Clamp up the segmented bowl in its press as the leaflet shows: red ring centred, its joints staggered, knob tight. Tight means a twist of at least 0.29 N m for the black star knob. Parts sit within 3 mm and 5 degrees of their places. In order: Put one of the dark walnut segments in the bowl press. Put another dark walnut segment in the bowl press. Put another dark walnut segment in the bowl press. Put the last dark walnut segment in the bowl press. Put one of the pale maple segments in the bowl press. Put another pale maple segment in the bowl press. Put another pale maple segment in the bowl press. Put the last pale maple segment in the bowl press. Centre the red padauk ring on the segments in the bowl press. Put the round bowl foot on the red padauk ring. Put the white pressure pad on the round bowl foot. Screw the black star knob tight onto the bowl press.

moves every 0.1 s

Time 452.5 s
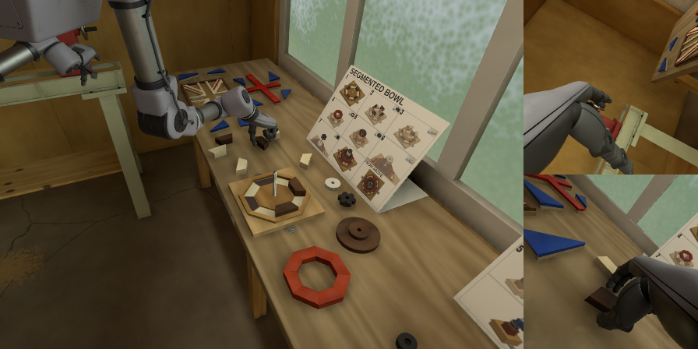C540 R499662498500600500582500557047t515516625i523578625m505578625r489540566l473538559e442590415 L342612542464577552480548415096t515512623i526395624m505394625r484394622l460398603e303581430

Rt500502500i500498500m500498500
Rt500506500i500495500m500494500
Rt500509500i499492500m500491500
Rt500511500i499490500m500490500
Rt500504500i500495500m500495500
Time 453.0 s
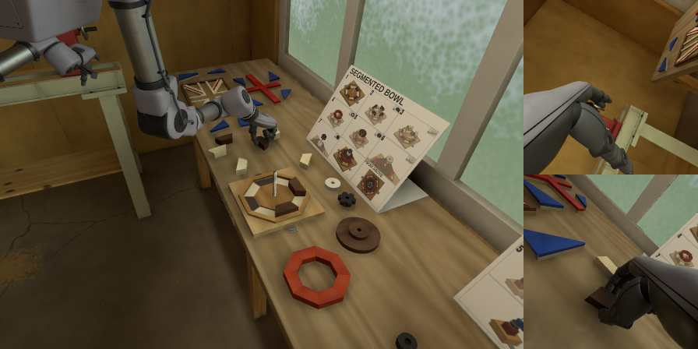C540 R499661498500600500582500557030t515524625i523570625m505569626r489540566l473538559e442590415 L342612542464577552480548415096t515512623i526395624m505394625r484394622l460398603e302581430

Rt500504500i500495500m500496500
Rt500504499i500498500m500497499
Rt501513496i500495498m500494497r500501498l500500498
R500498500t502520493i499491497m500491496r500500497
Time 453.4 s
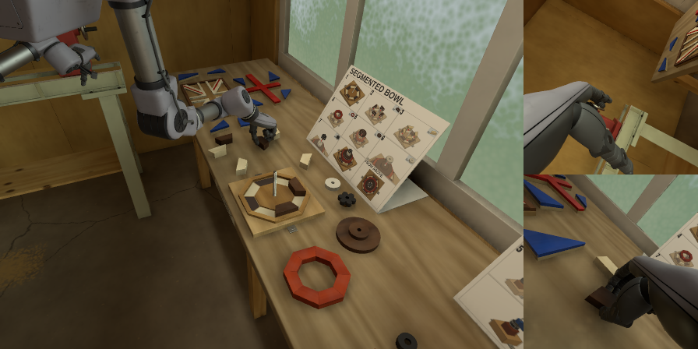C540 R499661498500600500582500557025t515527624i522567625m505567625r489540565l473538558e442590415 L342612542464577552480548415096t515512623i526395624m505394625r484394622l460398603e302581430

R500487499t501518495i499492498r500500497l500500497
R498476496500501500500t501519495i499491498m500490497r500500497
R492474479500503500500m500490496r500500497l500500498
R485478460500504500500t502519494r500500497l500500498
